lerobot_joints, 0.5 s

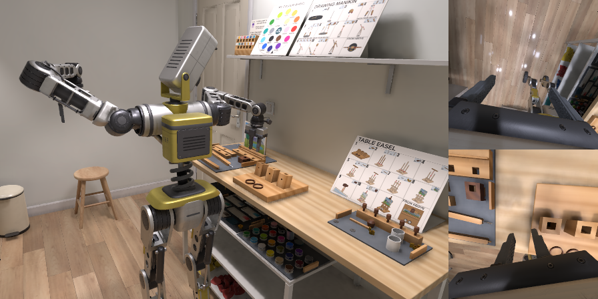R joints 99 17 91 140 92 86 -85, 96 -467 160, 12 -4 -99, -95 -30 -10, 34. L joints -21 126 35 106 124 -89 33, 381 315 330, 0 0 -100, 0 -100 0, 110. Torso joints 473. Base. Camera -1094 507 612, 80 -53 -29, -54 -84 3
{"right_j1.pos": 99.3, "right_j2.pos": 17.1, "right_j3.pos": 90.8, "right_j4.pos": 139.9, "right_j5.pos": 91.6, "right_j6.pos": 86.4, "right_j7.pos": -84.6, "right_grip.pos": 31, "left_j1.pos": -20.8, "left_j2.pos": 125.7, "left_j3.pos": 34.7, "left_j4.pos": 106.0, "left_j5.pos": 124.2, "left_j6.pos": -89.0, "left_j7.pos": 33.0, "left_grip.pos": 100, "t1.pos": 472.5, "forward.pos": 0.0, "left.pos": 0.0, "turn_left.pos": 0.0}

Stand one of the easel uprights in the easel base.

{"right_j1.pos": 99.3, "right_j2.pos": 17.3, "right_j3.pos": 90.8, "right_j4.pos": 140.0, "right_j5.pos": 91.6, "right_j6.pos": 86.5, "right_j7.pos": -84.8, "right_grip.pos": 31, "left_j1.pos": -20.7, "left_j2.pos": 125.6, "left_j3.pos": 34.7, "left_j4.pos": 106.1, "left_j5.pos": 124.2, "left_j6.pos": -89.1, "left_j7.pos": 33.0, "left_grip.pos": 100, "t1.pos": 472.5, "forward.pos": 143.4, "left.pos": -1.4, "turn_left.pos": -0.5}
